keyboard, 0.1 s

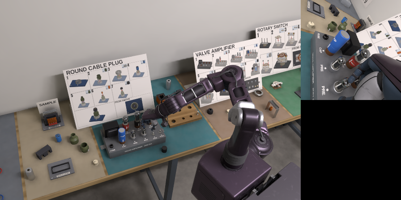R 28 1050 915, -1 100 1, -94 -1 35, 17, tips 13 18 104, 12 59 104, 5 36 62, -8 34 56, -18 33 50. Base. Camera 1162, 3 69 72, 100 -4 0

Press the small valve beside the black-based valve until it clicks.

> r6 w1 z2
